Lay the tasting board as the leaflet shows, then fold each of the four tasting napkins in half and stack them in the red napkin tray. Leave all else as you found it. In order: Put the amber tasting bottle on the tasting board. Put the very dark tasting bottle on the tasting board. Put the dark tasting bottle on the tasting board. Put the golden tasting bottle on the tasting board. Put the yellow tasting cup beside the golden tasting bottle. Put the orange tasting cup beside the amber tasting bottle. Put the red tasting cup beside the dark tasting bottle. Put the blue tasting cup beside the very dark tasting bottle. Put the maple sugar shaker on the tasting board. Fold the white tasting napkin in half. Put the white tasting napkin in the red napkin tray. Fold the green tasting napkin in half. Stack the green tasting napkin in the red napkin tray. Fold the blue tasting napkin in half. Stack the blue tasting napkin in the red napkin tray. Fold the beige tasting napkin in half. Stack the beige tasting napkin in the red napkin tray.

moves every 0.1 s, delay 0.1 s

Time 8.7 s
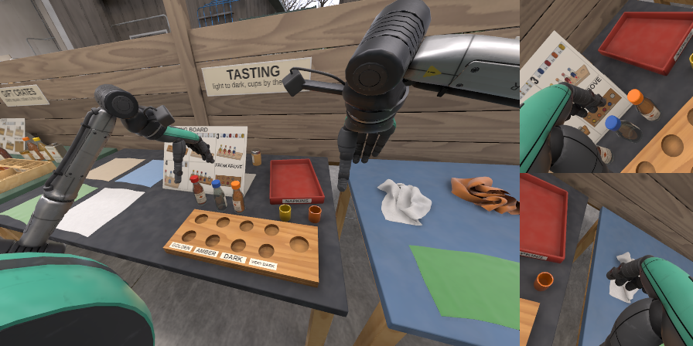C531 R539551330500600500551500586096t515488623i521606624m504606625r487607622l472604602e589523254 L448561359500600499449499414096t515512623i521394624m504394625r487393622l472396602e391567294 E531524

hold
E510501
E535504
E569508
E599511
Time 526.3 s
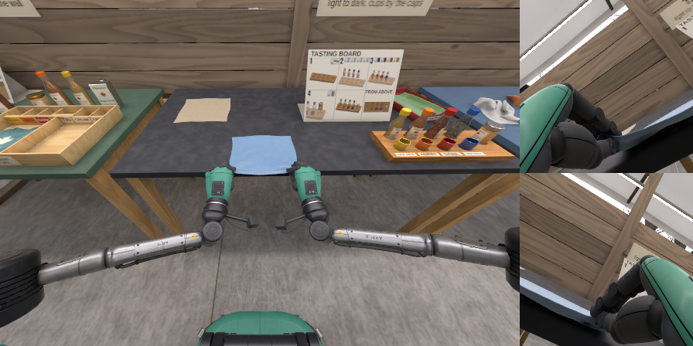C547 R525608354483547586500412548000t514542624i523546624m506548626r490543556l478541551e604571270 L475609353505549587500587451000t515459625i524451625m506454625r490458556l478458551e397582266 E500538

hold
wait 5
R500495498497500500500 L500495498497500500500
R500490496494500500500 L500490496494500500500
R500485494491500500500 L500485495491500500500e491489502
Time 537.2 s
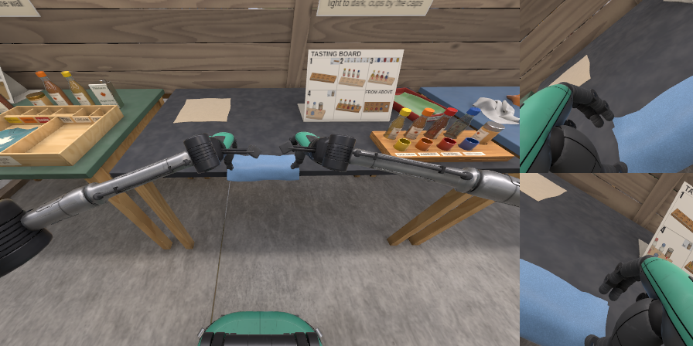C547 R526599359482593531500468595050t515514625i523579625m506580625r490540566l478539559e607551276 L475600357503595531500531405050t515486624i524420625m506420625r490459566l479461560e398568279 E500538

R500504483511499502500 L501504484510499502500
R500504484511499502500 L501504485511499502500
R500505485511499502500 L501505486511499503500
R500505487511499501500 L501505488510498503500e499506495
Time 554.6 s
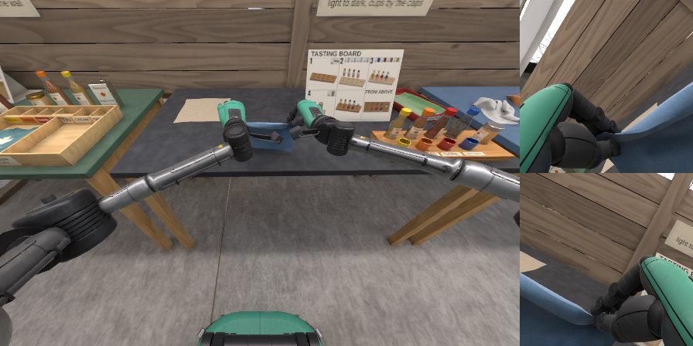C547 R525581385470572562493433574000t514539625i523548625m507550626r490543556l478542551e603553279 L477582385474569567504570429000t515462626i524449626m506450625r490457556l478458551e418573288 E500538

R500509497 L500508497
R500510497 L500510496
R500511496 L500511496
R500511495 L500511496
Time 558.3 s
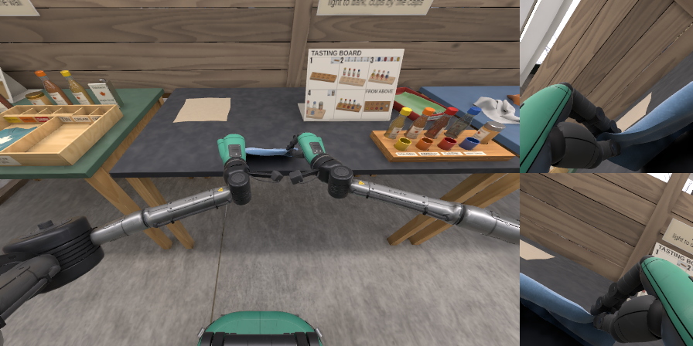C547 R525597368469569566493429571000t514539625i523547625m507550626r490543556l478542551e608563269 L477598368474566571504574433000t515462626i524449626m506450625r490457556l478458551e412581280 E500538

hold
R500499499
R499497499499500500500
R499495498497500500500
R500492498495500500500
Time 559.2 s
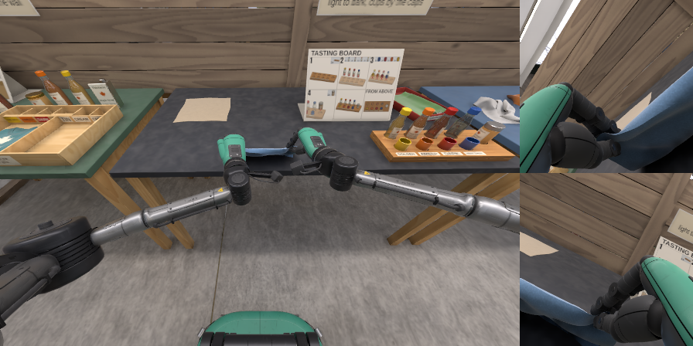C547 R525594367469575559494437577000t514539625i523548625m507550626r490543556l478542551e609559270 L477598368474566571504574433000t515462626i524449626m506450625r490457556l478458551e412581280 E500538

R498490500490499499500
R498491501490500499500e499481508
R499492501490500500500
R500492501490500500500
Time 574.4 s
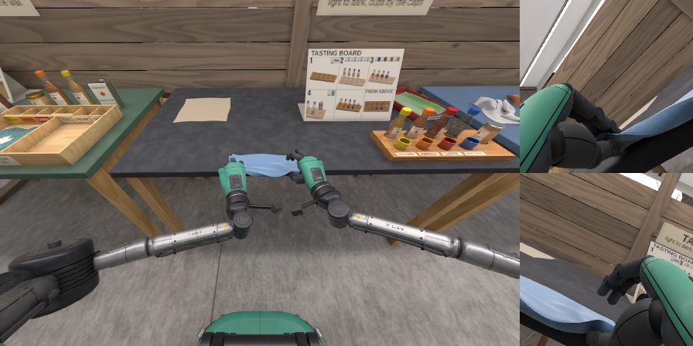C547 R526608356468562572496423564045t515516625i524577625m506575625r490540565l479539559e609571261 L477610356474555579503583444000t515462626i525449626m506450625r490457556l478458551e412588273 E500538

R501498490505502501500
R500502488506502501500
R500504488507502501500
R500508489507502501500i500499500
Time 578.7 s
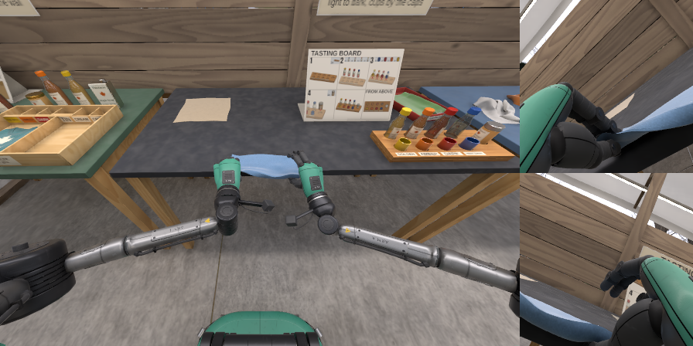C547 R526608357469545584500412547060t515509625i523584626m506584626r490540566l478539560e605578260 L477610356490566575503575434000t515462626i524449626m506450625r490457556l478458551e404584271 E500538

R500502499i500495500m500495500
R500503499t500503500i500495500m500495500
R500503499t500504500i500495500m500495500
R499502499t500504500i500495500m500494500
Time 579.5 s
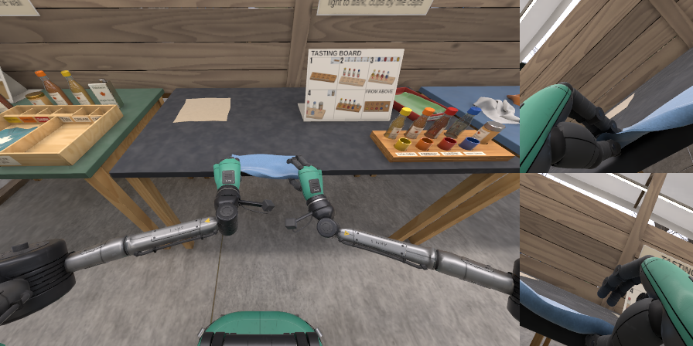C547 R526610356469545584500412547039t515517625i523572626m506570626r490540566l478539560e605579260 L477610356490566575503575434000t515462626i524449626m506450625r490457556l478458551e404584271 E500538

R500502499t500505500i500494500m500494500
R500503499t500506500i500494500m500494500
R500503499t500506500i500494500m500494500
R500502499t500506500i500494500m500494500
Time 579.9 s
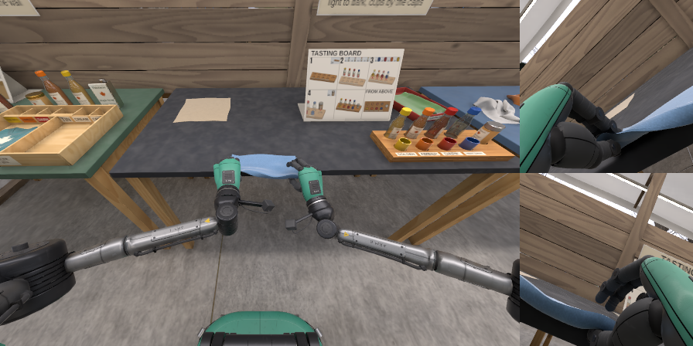C547 R526611356469545584500412547025t515523625i523565626m506563626r490540566l478539560e604579260 L477610356490566575503575434000t515462626i524449626m506450625r490457556l478458551e404584271 E500538

R500502499t500506500i500494500m500494500
R500502498t500506500i500494500m500494500
R500502498t500506500i500494500m500494500
R500502498t500506499i500494499m500494499
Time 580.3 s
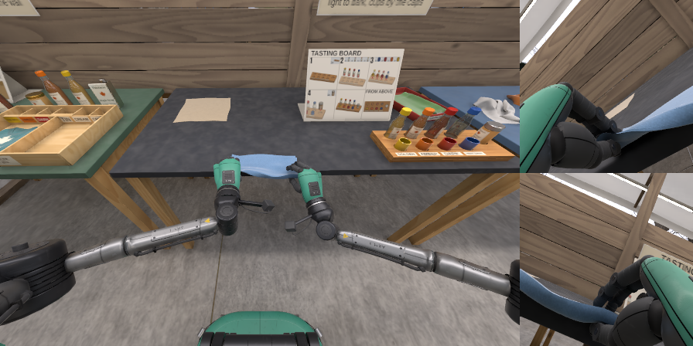C547 R526613355469545584500412547011t515531625i524557626m506555626r490540566l478539560e604579260 L477610356490566575503575434000t515462626i524449626m506450625r490457556l478458551e404584271 E500538

Rt500506499i500493499m500494499
Rt500506499i500494499m500495499
hold
Rt500506500i500496499
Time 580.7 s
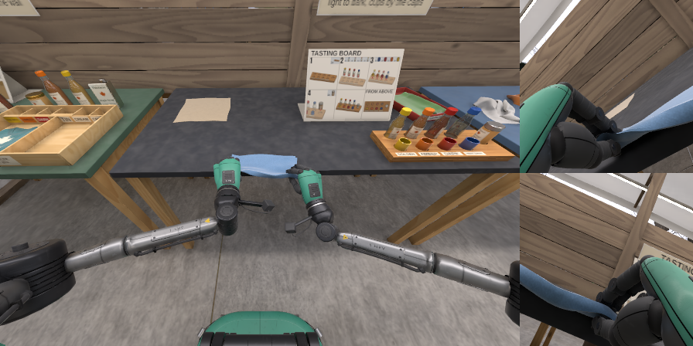C547 R526613355469544584500412547000t515536625i524550626m506549626r490540566l478539560e604580259 L477610356490566575503575434000t515462626i524449626m506450625r490457556l478458551e404584271 E500538

Rt500508498i499496499m500496498
Rt502521492i497491496m499490494r500500497l501501498
Rt503532485i494485493m498484491
Rt503534484i494484493m496483490r500500497l501501497
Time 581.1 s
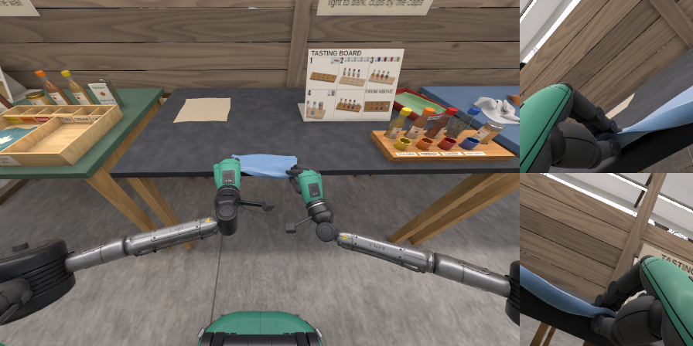C547 R526613355469545584500412547000t516536625i525549625m508549626r490540565l479539559e604580260 L477610356490566575503575434000t515462626i524449626m506450625r490457556l478458551e404584271 E500538

Rr500500497
Rr500500497l500500498
Rr500500497l500500498
Rr500500497l500500498
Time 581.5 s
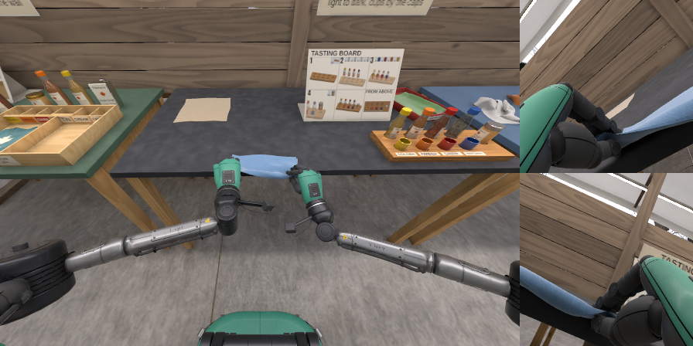C547 R526613355469545584500412547000t516536625i524548625m507548625r490540561l479540556e604580260 L477610356490566575503575434000t515462626i524449626m506450625r490457556l478458551e404584271 E500538

Rl500501498
Rr500501497l500501498
R500496500499500499500l500501498 L500498500501500499500
R500492501497499499500l500501498 L500496500502500499500
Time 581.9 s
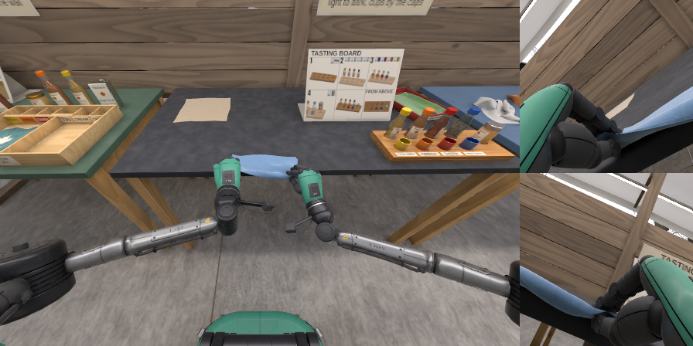C547 R526613355469545584500412547000t516536625i523548625m507548625r490541558l478541553e604580260 L477610356490566575503575434000t515462626i524449626m506450625r490457556l478458551e404584271 E500538

R500488502495498498500r500501499 L499493499503501499500e497496502
R500484502494498498500 L499490499503501500500
R500481502494499498500r499501499e509485503 L500487500
R499479503494499498500r499501499 L500486501502500500500
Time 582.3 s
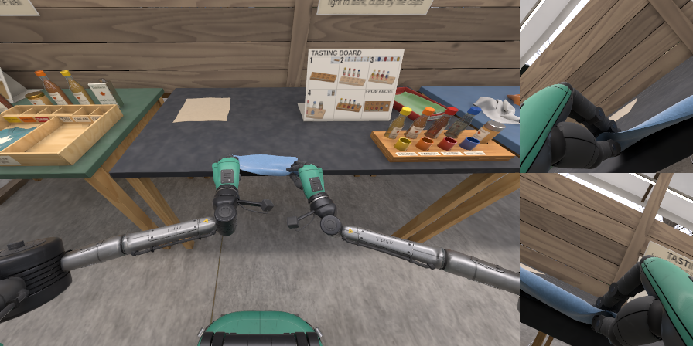C547 R526609355469551580497415552000t516536625i523547625m507547625r490542557l478542551e607576259 L477607356491563577503577437000t515462626i525449626m506450625r490457556l478458551e403583271 E500538

R499478505493499498500 L500484502
R500477506492500499500 L500482503500500500500
R500477508492500500500r500501500 L500480506
R500478509493500500500 L500480509499500501500
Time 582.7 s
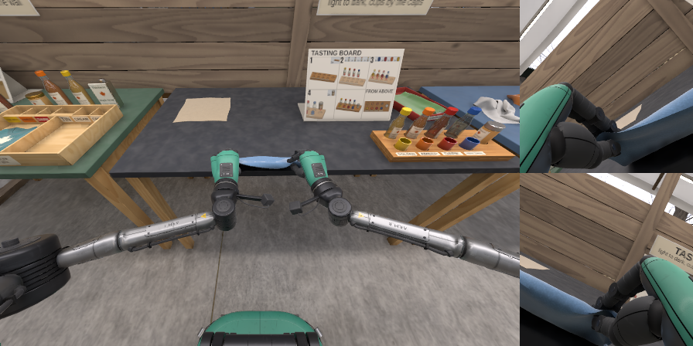C547 R525600357470559575495421561000t515536625i523547625m507547625r490542556l478542551e610570261 L477601357491562578503578438000t515462626i524449626m506450625r490457556l478458551e402581272 E500538

R500478511493500500500 L501479511498499501500
R500477511493500500500 L501478512498499501500e503490511
R500476511493500500500 L500476512498499501500
R500476511494500500500 L500476512497499501500
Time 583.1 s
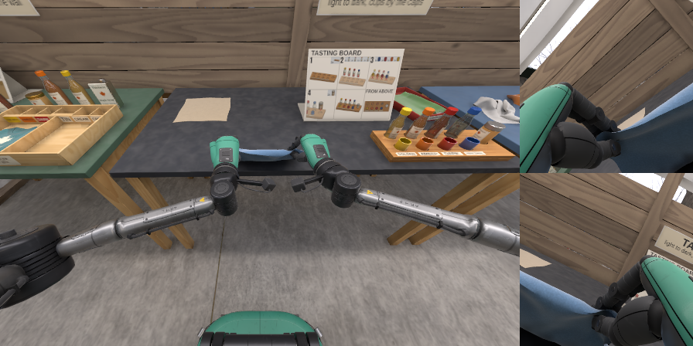C547 R525591361470567568495428569000t515537625i523547625m507547625r490543556l478542551e611564264 L477592361489564576503577436000t515462626i524449626m506450625r490457556l478458551e403578275 E500538

R500475511494500500500 L501474511497499501500
R500472510494500499500e500480511 L500472511497499502500
R499471506e501480509 L499471507496499502500
R498471501498500498500 L498471503496498502500
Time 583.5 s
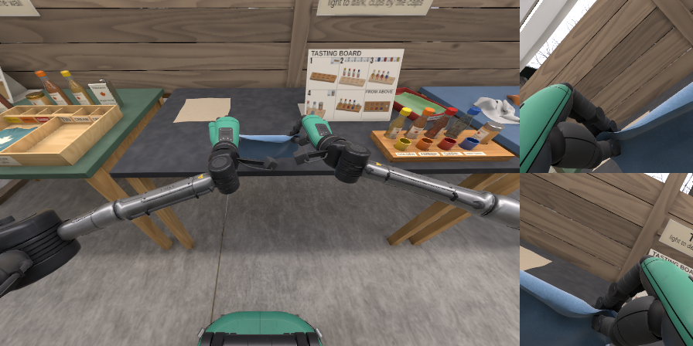C547 R525581366470573561495434575000t516537625i523548625m507547625r490543556l478542551e611557269 L477581366487567573502574433000t515462626i524449626m506450625r490457556l478458551e405574280 E500538

R496471497499501498500 L497470500496498503500e502486511
R493470495500501498500 L494469498496497504500e501484510
R489470492500501498500 L491470497496497504500e500485508
R487470491500502498500 L489471496495497505500e499485507
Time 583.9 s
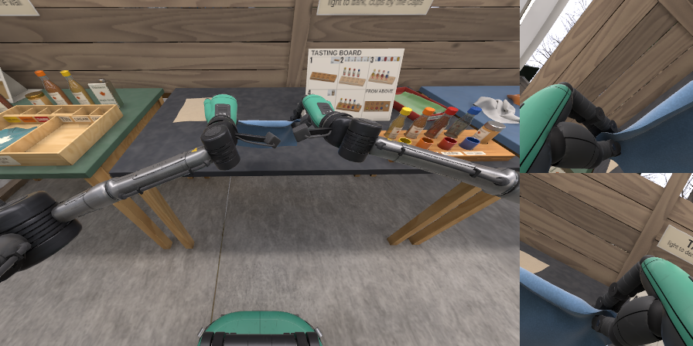C547 R524569365472575560494436576000t516537625i523548625m507547625r490543556l478542551e611551271 L475569367482570569501570429000t515462626i524449626m506450625r490457556l478458551e406569284 E500538

R486472490500502498500 L486472496495497505500
R484474489500502498500 L486473496496498504500
R484477489 L485476496497498503500
R483478490500501499500 L484478496498499503500
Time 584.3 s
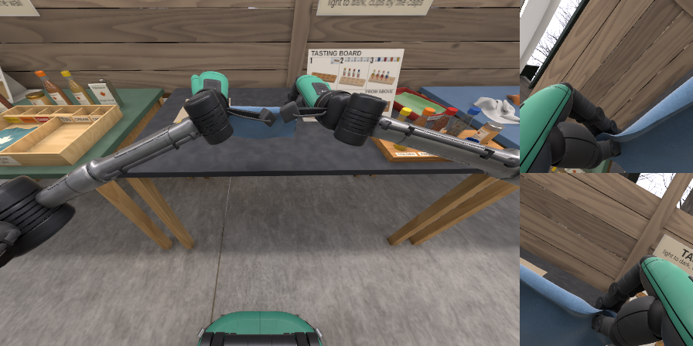C547 R518557361476575561494436577000t516537625i523548625m507547625r490543556l478542551e608547276 L470557365475573563500565424000t515462626i524449626m506450625r490457556l478458551e405563287 E500538

R482480490499502498500 L483481495498500503500
R480482490499502498500 L481481495498500502500
R477482490499502499500e481489518 L478483495498500502500
R476483490499502499500 L476484495
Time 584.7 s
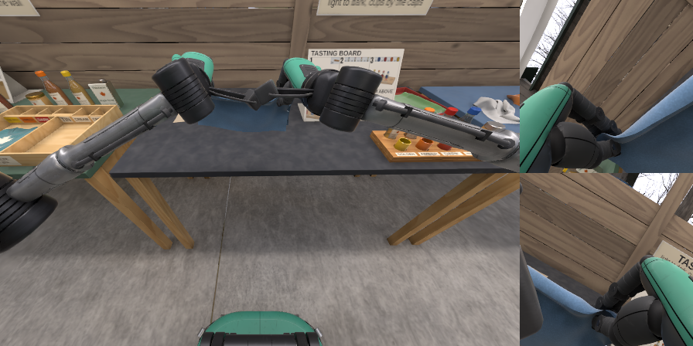C547 R510548357479576561495437577000t516537625i523548625m507547625r490543556l478542551e602544283 L462548363471574561498563422000t515462626i524449626m506450625r490457556l478458551e401559286 E500538

R474485490498501499500 L475485495499500501500e480489487
R473487490498501499500 L474487495499501501500
R476490491 L477490495
R482494493499501499500 L482494496499501501500
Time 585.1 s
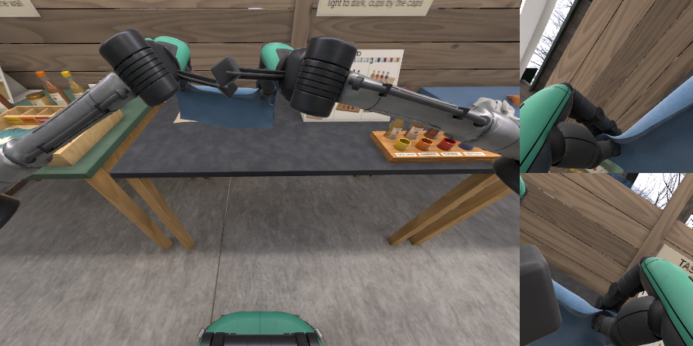C547 R499542353482578560495439579000t516537625i523548625m507547625r490543556l478542551e592540291 L452542361470575560496561421000t515462626i524449626m506450625r490457556l478458551e393555281 E500538

R490496496 L491496498
L497498499500500500500
hold
L501500500
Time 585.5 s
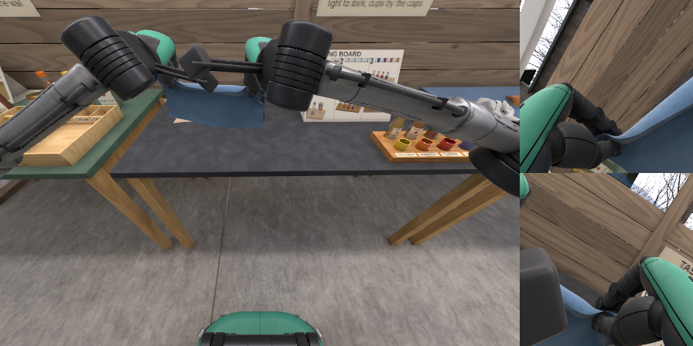C547 R494541351483579559495439579000t516537625i524548625m507547625r490543556l478542551e586539294 L447541360470575559495561421000t515462626i524449626m506450625r490457556l478458551e390554277 E500538

hold
hold
hold
hold
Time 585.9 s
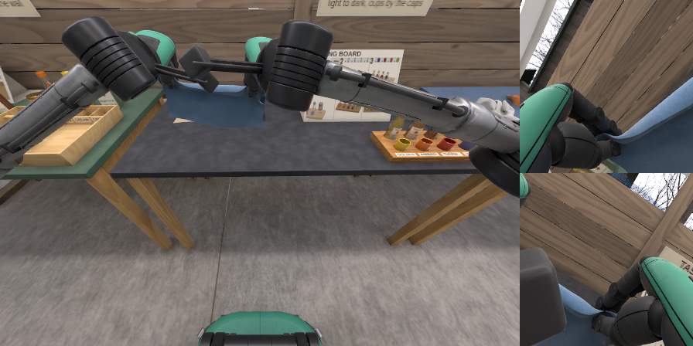C547 R494541351483579559496439579000t516537625i523548625m507547625r490543556l478542551e586539294 L447541360470575559495561421000t515462626i524449626m506450625r490457556l478458551e390554277 E500538

hold
hold
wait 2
Le497494499
Le493485498
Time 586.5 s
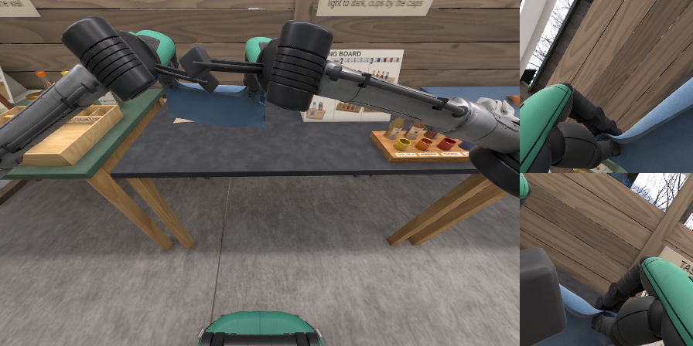C547 R494541351483579559495439579000t516537625i523548625m507547625r490543556l478542551e586539294 L447541360470575559495561421000t515462626i524449626m506450625r490457556l478458551e390554277 E500538

Le492479497
Le492478496
Le493478495
Le495483496
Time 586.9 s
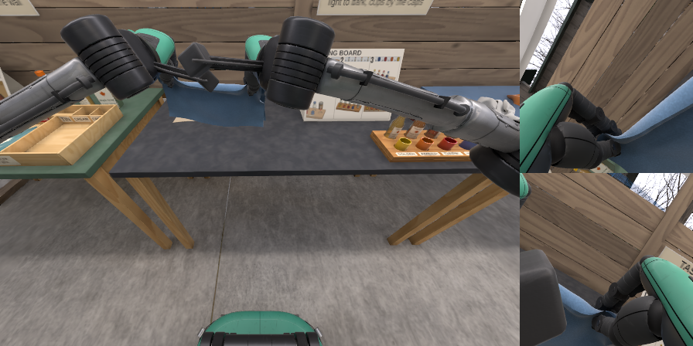C547 R494540351483579559496439579000t516537625i523548625m507547625r490543556l478542551e586539294 L447540360470575560495561421000t515462626i524449626m506450625r490457556l478458551e387546276 E500538

hold
hold
hold
hold
hold
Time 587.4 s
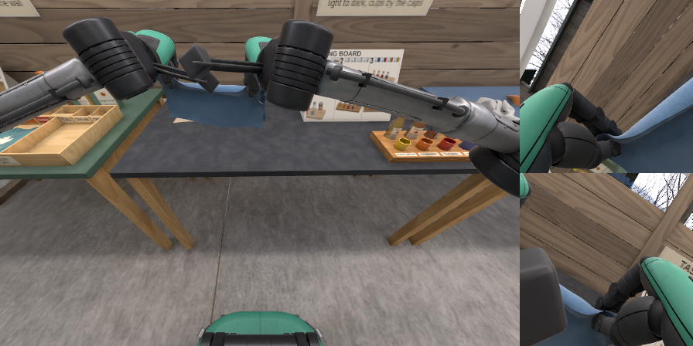C547 R494541351483579559495439579000t516537625i523548625m507547625r490543556l478542551e586539294 L447541360470575559495561421000t515462626i524449626m506450625r490457556l478458551e386542275 E500538

hold
Re502493499
Re504484498
Re503481498
Re503486498
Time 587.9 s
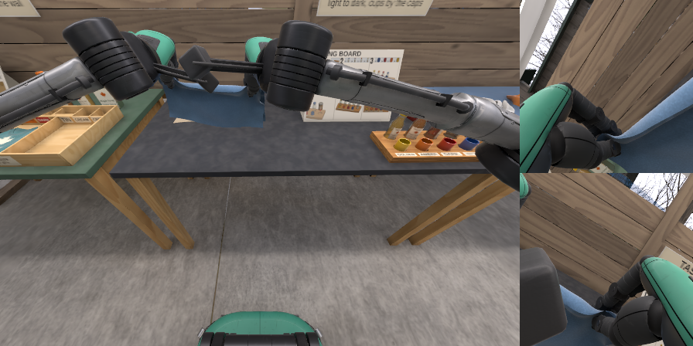C547 R494541351483579559495439579000t516537625i523548625m507547625r490543556l478542551e587536293 L447541360470575559495561421000t515462626i524449626m506450625r490457556l478458551e386542275 E500538

hold
hold
hold
hold
hold
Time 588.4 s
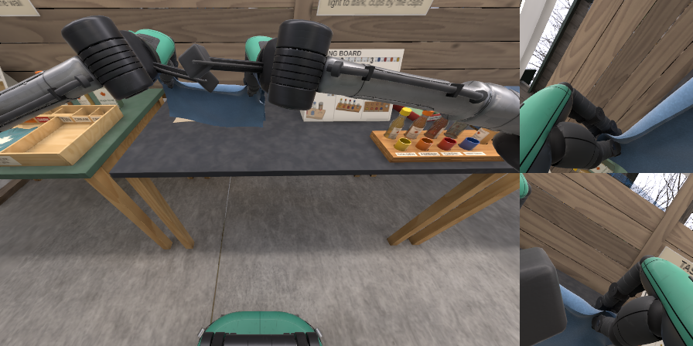C547 R494540351483579559496439579000t516537625i523548625m507547625r490543556l478542551e588532293 L447541360470575559495561421000t515462626i524449626m506450625r490457556l478458551e386542275 E500538

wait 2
B502497499
B505492497
B509486494
B513481491
B517475489
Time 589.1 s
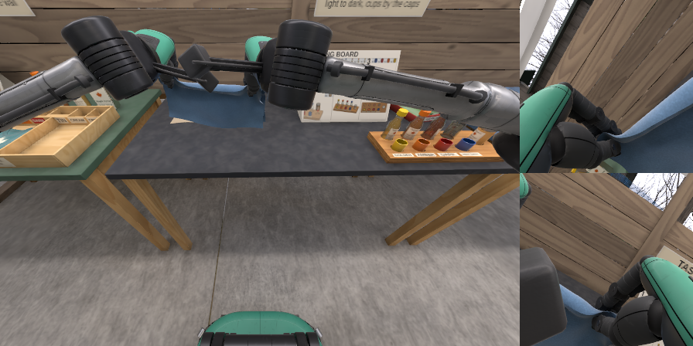C547 R494540351483579559495439579000t516537625i524548625m507547625r490543556l478542551e589532293 L447541360471575560495561421000t515462626i524449626m506450625r490457556l478458551e386542276 E500538

B520469487
B524463485
B527459483
B530455481
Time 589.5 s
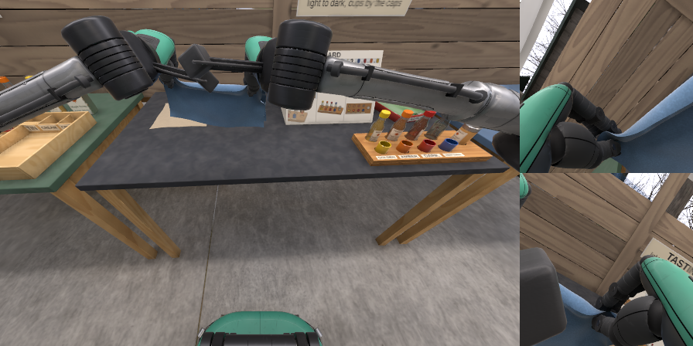C547 R494540351483579559495439579000t516537625i524548625m507547625r490543556l478542551e588532293 L447541360471575560495561421000t515462626i524449626m506450625r490457556l478458551e386542275 E500538

B532450478
B534446477
B536444476
B538442475
